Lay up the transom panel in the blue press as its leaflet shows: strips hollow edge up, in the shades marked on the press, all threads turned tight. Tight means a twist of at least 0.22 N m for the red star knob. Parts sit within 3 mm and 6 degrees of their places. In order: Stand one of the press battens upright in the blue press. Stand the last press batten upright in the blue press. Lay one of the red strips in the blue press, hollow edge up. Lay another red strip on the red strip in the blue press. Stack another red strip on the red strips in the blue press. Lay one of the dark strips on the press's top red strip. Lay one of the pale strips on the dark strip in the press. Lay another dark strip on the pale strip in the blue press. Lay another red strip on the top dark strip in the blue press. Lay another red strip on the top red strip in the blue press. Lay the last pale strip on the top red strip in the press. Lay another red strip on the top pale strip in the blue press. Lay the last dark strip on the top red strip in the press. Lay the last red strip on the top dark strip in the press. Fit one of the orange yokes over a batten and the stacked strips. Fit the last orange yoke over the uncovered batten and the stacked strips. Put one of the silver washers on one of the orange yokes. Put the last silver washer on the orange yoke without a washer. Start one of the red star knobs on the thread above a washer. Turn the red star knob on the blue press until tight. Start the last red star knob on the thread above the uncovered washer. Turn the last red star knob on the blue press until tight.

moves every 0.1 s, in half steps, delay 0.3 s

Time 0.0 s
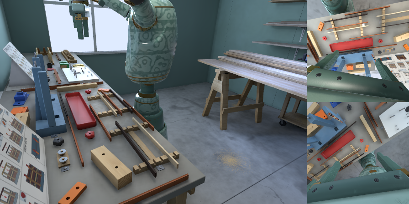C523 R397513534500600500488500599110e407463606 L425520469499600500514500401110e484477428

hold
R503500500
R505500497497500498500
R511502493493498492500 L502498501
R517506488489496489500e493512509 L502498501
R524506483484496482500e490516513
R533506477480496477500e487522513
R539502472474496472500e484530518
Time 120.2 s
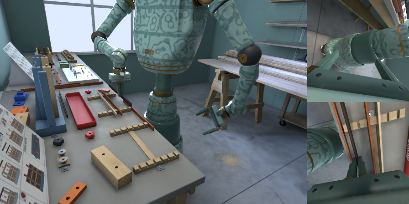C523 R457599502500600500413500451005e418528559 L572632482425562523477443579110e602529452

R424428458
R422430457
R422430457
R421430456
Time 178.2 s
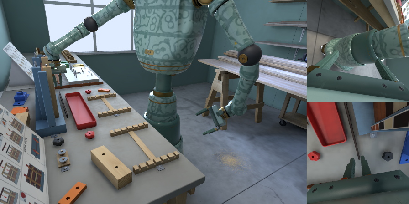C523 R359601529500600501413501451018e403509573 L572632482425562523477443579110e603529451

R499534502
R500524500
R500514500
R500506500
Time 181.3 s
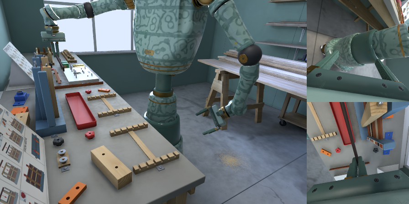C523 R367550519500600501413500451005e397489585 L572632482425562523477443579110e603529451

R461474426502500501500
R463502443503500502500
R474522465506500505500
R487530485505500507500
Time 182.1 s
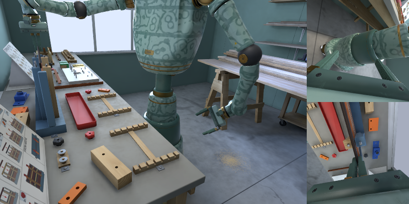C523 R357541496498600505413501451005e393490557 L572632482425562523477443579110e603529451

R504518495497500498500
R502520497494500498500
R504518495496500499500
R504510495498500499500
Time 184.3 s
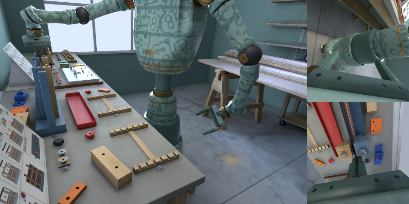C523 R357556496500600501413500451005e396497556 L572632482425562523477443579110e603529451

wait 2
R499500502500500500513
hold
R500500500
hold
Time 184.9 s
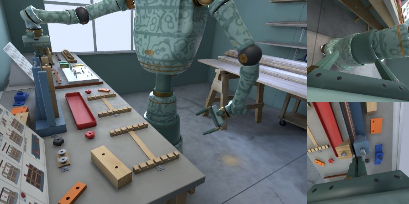C523 R357556496500600501413500451005e396497556 L572632482425562523477443579110e603529451

hold
hold
R500496500
R502490501
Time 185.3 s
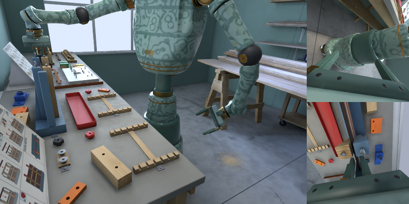C523 R357556496500600501413500451018e396497556 L572632482425562523477443579110e603529451

R500472503
R502452504500504500522
R509434515502514501500
R515428530502526501500
R520440546500540503500
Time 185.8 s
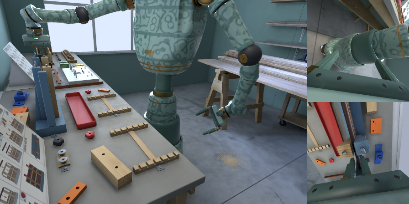C523 R357554496500600501413500451018e395496557 L572632482425562523477443579110e603529451

R522464563501550506500
R514504577501554506500
R506540583499556504500
R499562586498556503500
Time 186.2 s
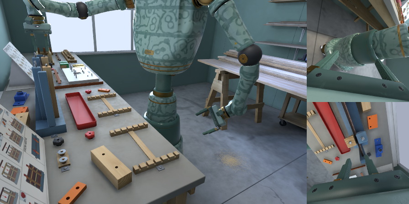C523 R360540501498600502406498467040e393489565 L572632482425562523477443579110e603529451

R496568586498554506500
R496570586498554506500
R498572587498554506500
R498570587498552506500
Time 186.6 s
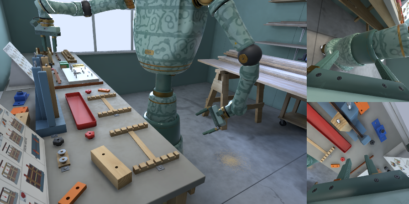C523 R362546518494600502400494507040e396487582 L572632482425562523477443579110e603529451

R501568587496552505500
R504566589497550500500
R509562589495546496500
R515564591495544493500
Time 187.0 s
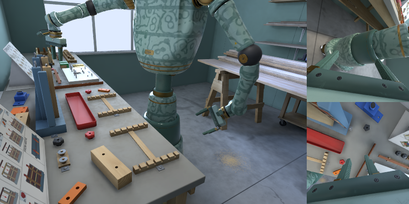C523 R361561536491599504411490545040e400484594 L572632482425562523477443579110e603529451

R517562589493542492500
R516556581495538491500
R513548571495534493500
R509534550497524495500
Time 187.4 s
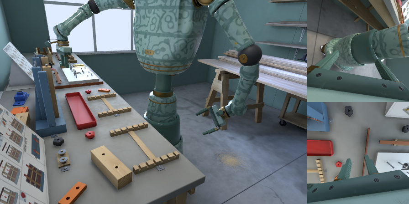C523 R362575555494600504432493573040e403481600 L572632482425562523477443579110e603529451

R505518529498512496500
R503506510498504499500
hold
hold
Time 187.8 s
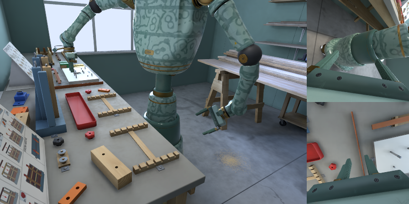C523 R365586570500600501452499588040e405480603 L572632482425562523477443579110e603529451

hold
hold
R500508500500500500478
R502520501
R502540501
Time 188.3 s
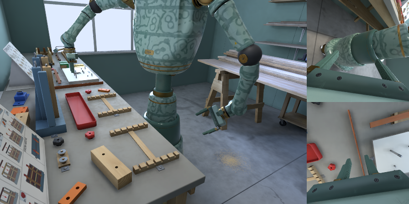C523 R365587571500600500453500588040e405480603 L572632482425562523477443579110e603529451

R500556500
R500566500
R500566500
R500560500
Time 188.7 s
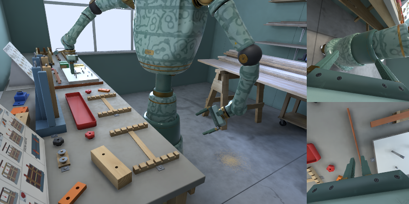C523 R365591572500600500453500589018e405484602 L572632482425562523477443579110e603529451

R499550502
R499542502
R500536500
R500524500
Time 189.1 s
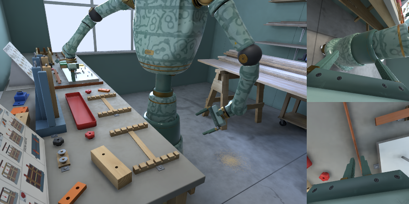C523 R365605571501600500453500588018e405495597 L572632482425562523477443579110e603529451

R500514500
hold
hold
hold
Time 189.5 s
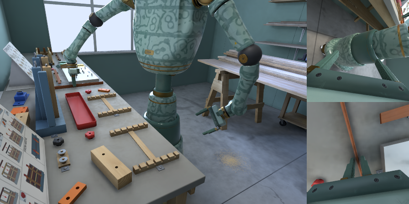C523 R365612571500600500453500588018e406502593 L572632482425562523477443579110e603529451

R500500500500500500482
hold
hold
hold
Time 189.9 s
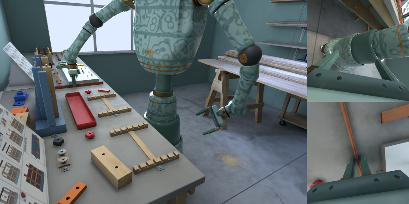C523 R365613571500600500453500588018e407503592 L572632482425562523477443579110e603529451

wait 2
R500494500
R500486500
R500468500
R501450498
R507438491502494497500
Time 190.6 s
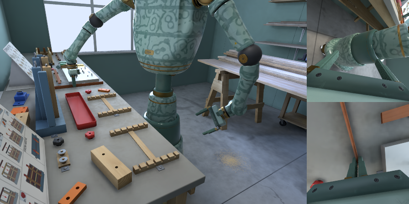C523 R365613571500600500453500588005e406503593 L572632482425562523477443579110e603529451

R516434477504486495500
R529434457508474493500
R541436438510466490500
R547436427511460489500
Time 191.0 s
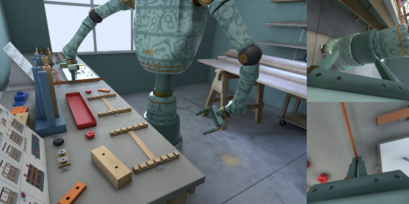C523 R366604571500600501452499588005e405495597 L572632482425562523477443579110e603529451

R548436426511458489500
R548438426513458490500
R549438424513458490500
R545436423511458489500e483508464
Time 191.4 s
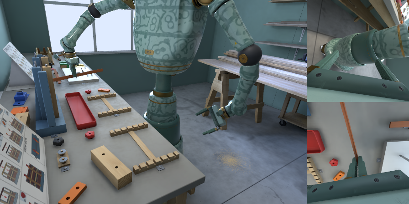C523 R373590559505600508433497574005e404488598 L572632482425562523477443579110e603529451

R542436421509458489500
R531438415502458491500
R519440411495462496500
R512440407490462497500
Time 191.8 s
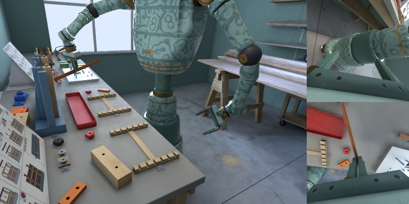C523 R383577544507598518414497551005e401488593 L572632482425562523477443579110e603529451

R508438405487464497500
R507438404487464497500
R506440405486464499500
R505440402486464499500
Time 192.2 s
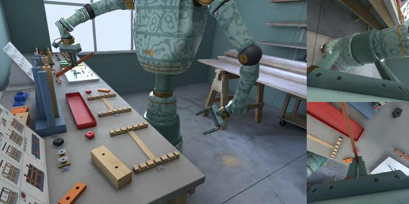C523 R388564526505598518403501524005e398490584 L572632482425562523477443579110e603529451

R507440404486464499500
R506442405486464499500
R502444403486466499500
R491456404490470500500
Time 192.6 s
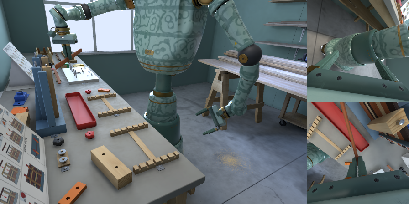C523 R389551505503600509400503497005e395492572 L572632482425562523477443579110e603529451

R480468403493472502500
R468478401498476503500
R462488402499478504500
R462496406499480504500
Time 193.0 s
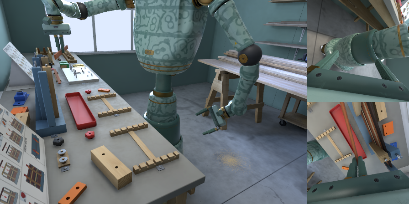C523 R389540485503600501404503472005e394491556 L572632482425562523477443579110e603529451

R466504420496484505500
R479520448493490502500
R491534473492494501500
R496536492
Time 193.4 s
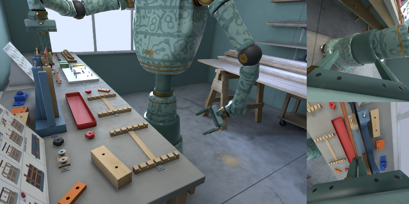C523 R382537464502600501410502456005e398490533 L572632482425562523477443579110e603529451

R496530499496500499500
R498524503
R498518506500502500500
R497514508502500501500
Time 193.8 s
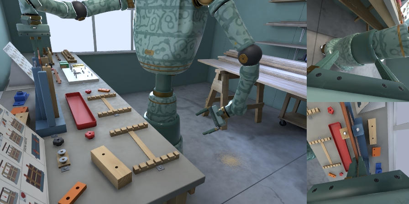C523 R379542456502600497413500451005e402492526 L572632482425562523477443579110e603529451

R497514508503500502500
R498512506505500504500
R498510503506500502500
R498508503
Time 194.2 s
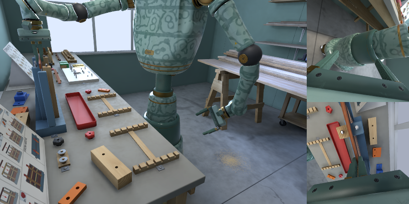C523 R379546457502600497413500451005e402494527 L572632482425562523477443579110e603529451

R498506503503500502500
hold
hold
hold
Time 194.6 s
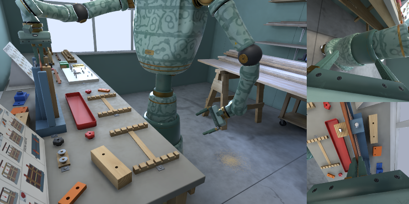C523 R379548458501600500413501451005e403495526 L572632482425562523477443579110e603529451

R499500502
hold
R498502499
R498506499
R498514499
R498518499
R498514499
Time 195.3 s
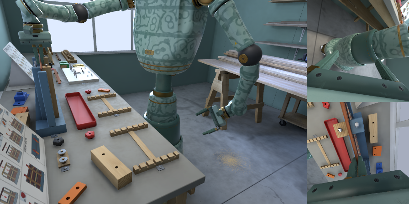C523 R379548458500600501413500451005e403495525 L572632482425562523477443579110e603529451

R498508499
hold
hold
R498500499500500500500
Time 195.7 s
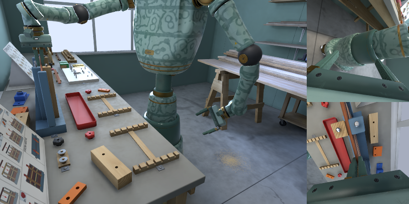C523 R379551458499600501413500451005e404496525 L572632482425562523477443579110e603529451

hold
hold
hold
R500500500
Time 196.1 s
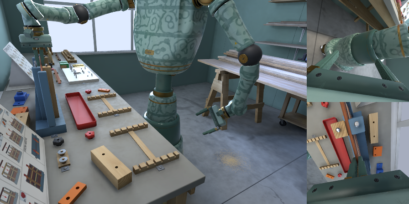C523 R379551458499600501413500451005e404496525 L572632482425562523477443579110e603529451

hold
hold
hold
R500500500
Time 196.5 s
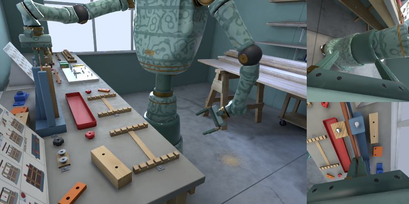C523 R379551458499600501413500451005e404496525 L572632482425562523477443579110e603529451

hold
hold
hold
hold
R500500500500500500513
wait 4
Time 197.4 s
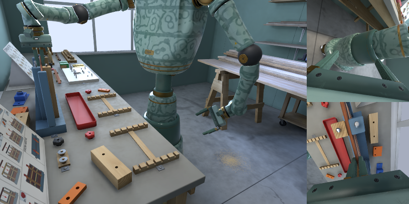C523 R379551458499600501413500451018e404496525 L572632482425562523477443579110e603529451

hold
R500498500
R500492500
R500472500
R502454507500498500534
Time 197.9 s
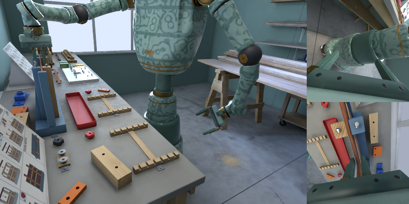C523 R379551458499600501413500451018e404496525 L572632482425562523477443579110e603529451

R509452527500492500500
R516460551500484500500
R524478577500476500500
R533498594501470498500
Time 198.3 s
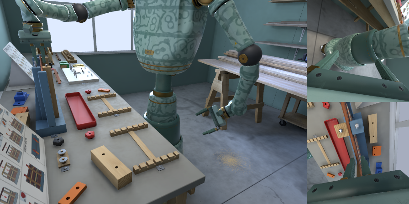C523 R379546458499600501413500451018e402494526 L572632482425562523477443579110e603529451

R539524596500468497500
R540544592501468496500
R541558588502470497500
R542564586502470497500
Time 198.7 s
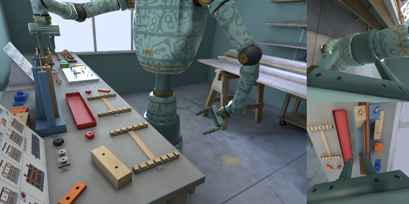C523 R384541472498600500422499437048e396494543 L572632482425562523477443579110e603529451

R542564586502470497500
R541564588502470497500
R542566586502470497500
R540564585502472497500
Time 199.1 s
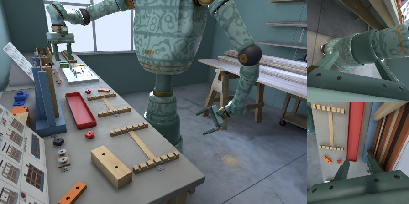C523 R392552491500600500438500421052e396499563 L572632482425562523477443579110e603529451

R540564585501476498500
R540564585501480498500
R539564586500486500500
R537564585500490500500
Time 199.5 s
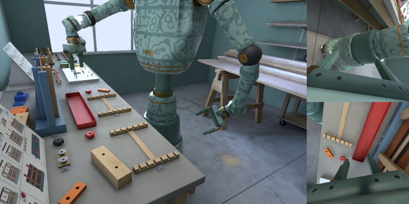C523 R400566509501600502456502410052e400501579 L572632482425562523477443579110e603529451

R539562584498494499500
R539564584497494500500
R537564585499494502500
R536562584499494502500
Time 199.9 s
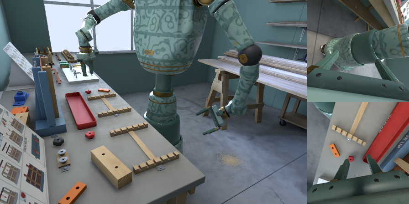C523 R409579527501600502467503406052e404498593 L572632482425562523477443579110e603529451

R534558577499494502500
R530552569
R521534547500498500500
R512518527
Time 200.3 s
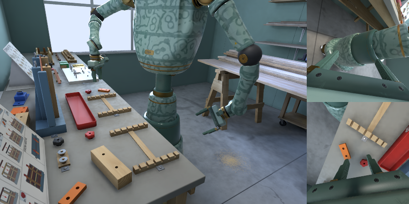C523 R416593545501600501471501404052e407494601 L572632482425562523477443579110e603529451

hold
R500502503
R500500500
hold
